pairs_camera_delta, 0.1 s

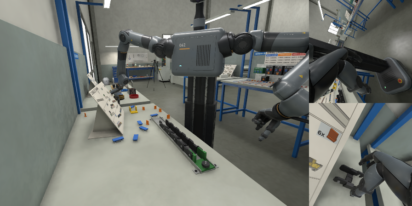R -356 -3 1316, 3 96 27, -99 0 12, 53, tips 16 -1 124, 28 93 125, 6 44 74, -13 40 67. L 462 127 671, -33 82 47, -34 36 -87, 54, tips 17 1 123, 28 -94 125, 6 -44 75, -13 -40 66. Base. Camera 410, -3 -96 -27

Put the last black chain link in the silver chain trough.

R: position x=+1 y=+21 z=+6 rotation rx=-0.1 ry=+0.1 rz=+0.0 grip=-6 thumb thumb_x=+0 thumb_y=+4 thumb_z=+0 index index_x=+0 index_y=-4 index_z=+0 middle middle_x=+0 middle_y=+0 middle_z=-1 ring ring_x=+0 ring_y=+0 ring_z=+0 | L: position x=+0 y=+0 z=+0 grip=+1 thumb thumb_x=+0 thumb_y=+0 thumb_z=+0 index index_x=-1 index_y=+0 index_z=+0 middle middle_x=+0 middle_y=+0 middle_z=+0 ring ring_x=+0 ring_y=+0 ring_z=+0 | base forward=+0 left=+0 turn_left=+0.0
